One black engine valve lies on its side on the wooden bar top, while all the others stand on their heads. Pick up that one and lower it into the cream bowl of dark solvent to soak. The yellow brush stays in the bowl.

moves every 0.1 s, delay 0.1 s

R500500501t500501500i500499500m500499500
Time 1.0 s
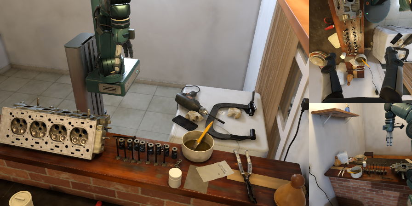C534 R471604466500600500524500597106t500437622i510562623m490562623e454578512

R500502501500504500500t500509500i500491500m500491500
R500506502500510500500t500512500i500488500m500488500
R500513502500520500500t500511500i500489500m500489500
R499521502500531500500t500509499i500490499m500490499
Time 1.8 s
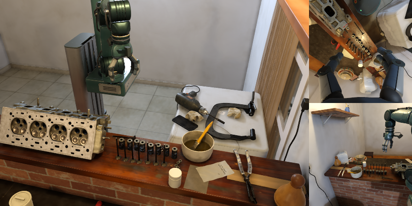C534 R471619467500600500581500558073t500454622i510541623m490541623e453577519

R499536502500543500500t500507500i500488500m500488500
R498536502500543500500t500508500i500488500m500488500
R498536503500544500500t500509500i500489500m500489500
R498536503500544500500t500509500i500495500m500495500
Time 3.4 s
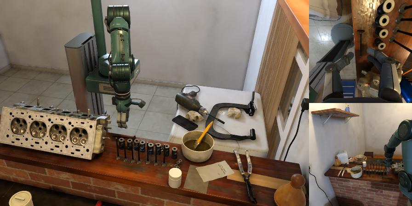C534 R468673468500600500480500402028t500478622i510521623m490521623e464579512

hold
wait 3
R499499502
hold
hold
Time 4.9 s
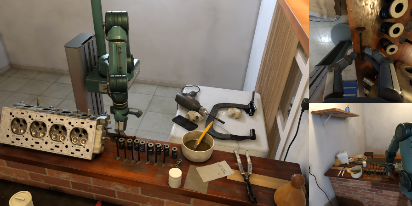C534 R465685469500600500476500403017t500484621i510515622m490515622e464582504

R499512501t500499500i500501500m500501500
R500507501t500496502i500503501m500503501
R500506502
hold
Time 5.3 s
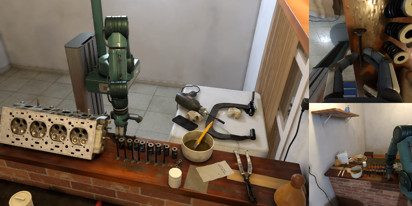C534 R465691469500600500476500403014t500485621i510514622m490514622e464585499

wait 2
Rt500504500i500496500m500496500
hold
Rt500505500
Rt500505500i500496500m500496500
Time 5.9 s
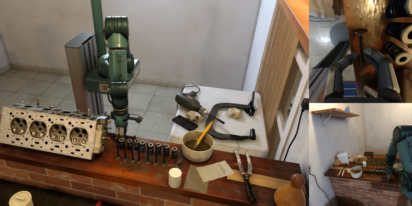C534 R465692469500600500476500403012t500486622i510513623m490513623e464585498

Ri500496500m500496500
Rt500505500i500496500m500496500
Rt500505500i500496500m500496500
Rt500505500i500496500m500495500
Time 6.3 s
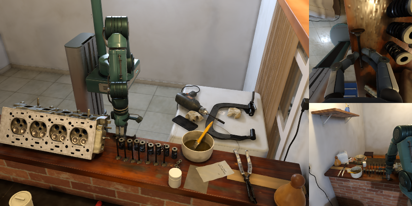C534 R465692469500600500476500403004t500490622i510509623m490509623e464585498

Rt500501499i500499500m500499500
Rt500505498i500497499m500497499
Rt500508496i500495497m500495497
Rt500510495i500494497m500494497
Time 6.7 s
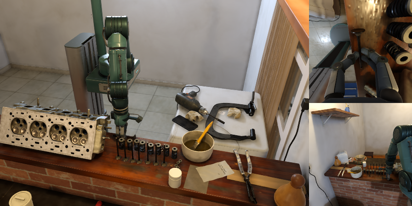C534 R465692469500600500476500403003t500490623i510507623m490507623e464585498

hold
Rt500510496i500494497m500494497
hold
hold
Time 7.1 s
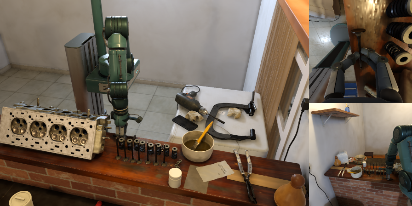C534 R465692469500600500476500403001t500492622i510507623m490507623e464585498

R500497500
R500492499
R500484500
R501476501499499500500
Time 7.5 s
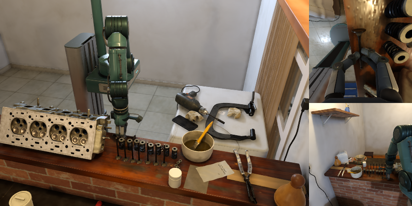C534 R465690469500600500476500403001t500492622i510507623m490507623e464585499

R506468500499493500500
R512464498500485500500
R519465495501474501500
R526469493500465501500
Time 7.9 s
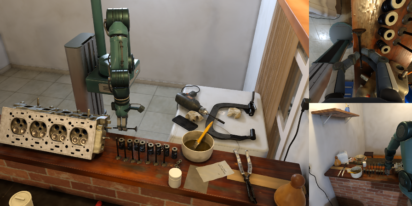C534 R467679468500600499484499401001t500492622i510508623m490507623e464580509

R533476490500460502500
R536481489499458503500
R538485488498458505500
R539488488496458507500
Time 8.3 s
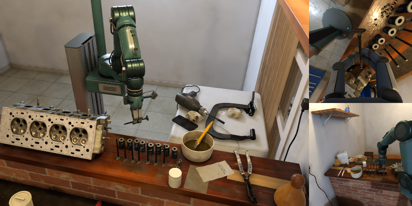C534 R481666464497600498544500410001t500492622i510508623m490507623e469580512

R540492488493458507500
R540494488492457506500
R539496488491457504500
R538497487490458503500
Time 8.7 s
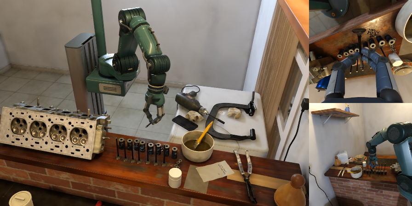C534 R499662457491599486589502455001t500492622i510508623m490507623e478582511

R537499487490458501500
R537500486490458500500
R537501486490458498500
R537501486490457496500
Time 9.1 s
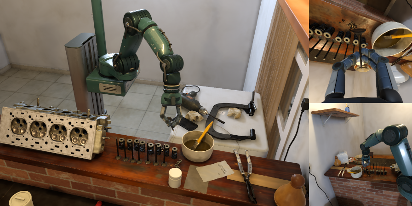C534 R515662452501596470599502510001t500492622i510508623m490507623e483583510

R534501486491457495500
R530501487492458493500
R523501488493460492500
R517500490495462492500
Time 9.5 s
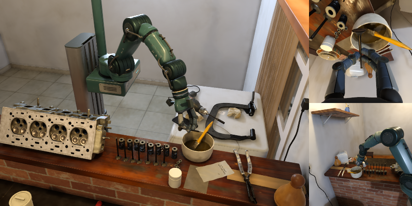C534 R532663445527590466573504568001t500492622i510508623m490507623e481587503

R512499494497471493500
R507499498498482494500
R503499500499491497500
hold
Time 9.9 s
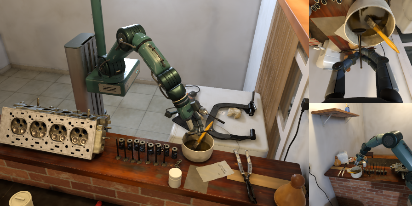C534 R539663441551584480531504595001t500492622i510508623m490507623e477593494

R499499501
R499499501500500499500
hold
hold
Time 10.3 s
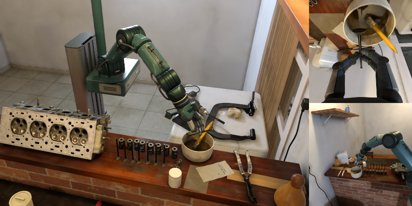C534 R540663441552583481528504596001t500492622i510508623m490507623e476594493

hold
hold
R499499502
R499499503
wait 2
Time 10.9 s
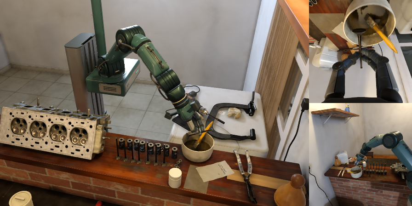C534 R540663441552583481528504596001t500492622i510508623m490507623e476593493

hold
R499505501500499501500
R500512502501498501500
R501518502502497501500
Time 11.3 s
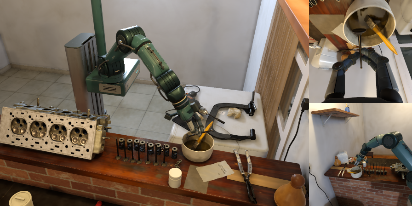C534 R540664442552584482528504596001t500492622i510508623m490507623e477594493

R501523501502496501500
R500525501501496500500t500508497i500492497m500493497
R499524502501498500500
R498520502
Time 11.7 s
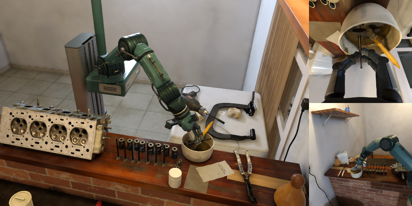C534 R540675442552585487522501598001t500492622i510507623m490507623e479599489

R499516502
R500510502
R499506502
hold
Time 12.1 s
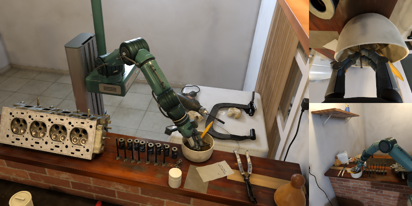C534 R541682442552585488522501598001t500492622i510507623m490507623e480603487

hold
R499499501
hold
Rt500506497i500494498m500495498
R499498501t500502499i500498499m500498499
R499497501t500499500i500501500m500501500
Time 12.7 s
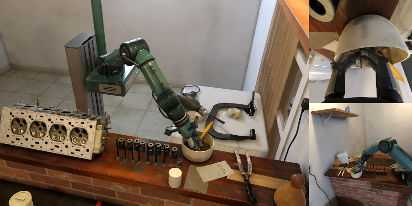C534 R540682442552585487522501598001t500492622i510507623m490507623e480604487

R498496502t500498500i500502500m500502500
R497493502t500497500i500503500m500504500
R496484502t500496500i500505500m500505500
R493474503t500488500i500512500m500512500
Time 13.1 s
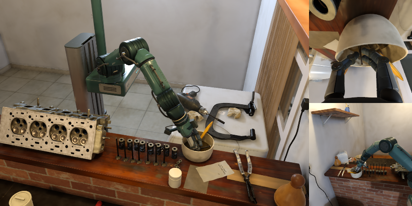C534 R540681442552585488522501598004t500490623i510509623m490509623e479603487

R491464504t500481499i500519500m500519500
R489456504i500517500
R488454504
R489457504t500495500m500505500
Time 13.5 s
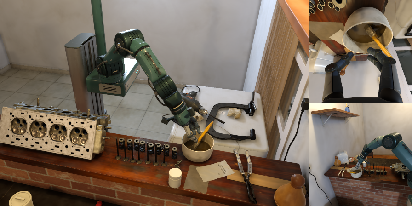C534 R537666443552585487522501597036t500474622i510524623m490525623e475595492

R492466503
R494476503500499500500
R497488502
R499496502
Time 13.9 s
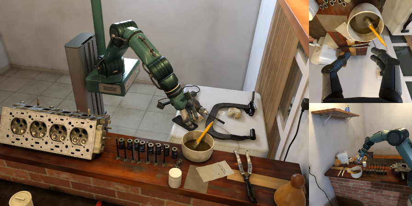C534 R533651444552585487522501598046t500469622i510529623m490529623e470589496

R500499502
hold
hold
hold
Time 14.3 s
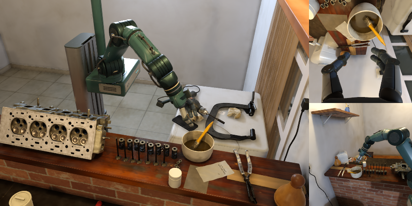C534 R533650444552585488522501598046t500469622i510530623m490529623e470589496

hold
hold
hold
hold
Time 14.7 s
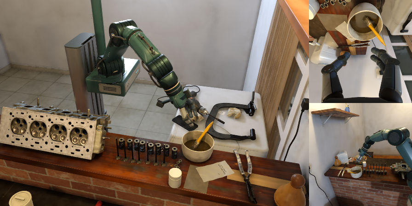C534 R533650444552585488521501598046t500469622i510530623m490529623e470589496

hold
hold
hold
hold
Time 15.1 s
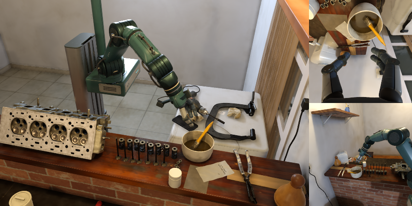C534 R533650444552585488521501598046t500469622i510530623m490529623e470589496

done
